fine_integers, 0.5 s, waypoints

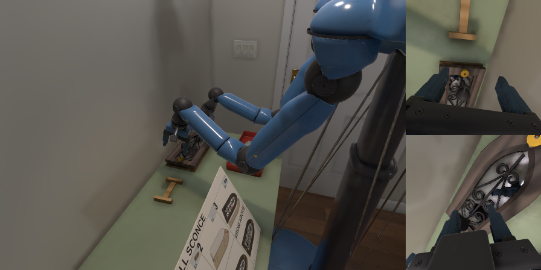R 612 -154 128, 45 23 -86, -57 -67 -48, 52. L 605 60 172, 29 -9 -95, 96 6 29, 86. Base. Camera 137 811 766, 35 -78 -53, -92 -38 -4
61180,-15372,12818,-25107,9938,-4801,5213,60544,5990,17168,19778,20657,2013,8648,0,0,0

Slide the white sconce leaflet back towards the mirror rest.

52833,-3163,12681,-24912,744,-6159,5213,57977,8797,20287,18020,19233,3338,9388,4,-3,1
